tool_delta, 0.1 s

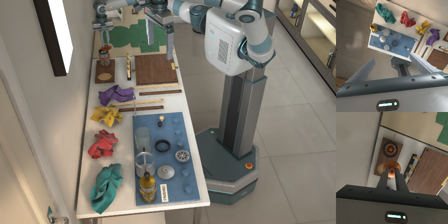R -422 1168 1975, 1 100 -1, 96 -1 28, 23. L -39 730 1198, 0 100 0, -56 0 83, 128. Base. Camera 1377, -1 67 74, 100 1 0

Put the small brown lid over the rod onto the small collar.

R555487500500501500489 L500500500500500500500 B500500500
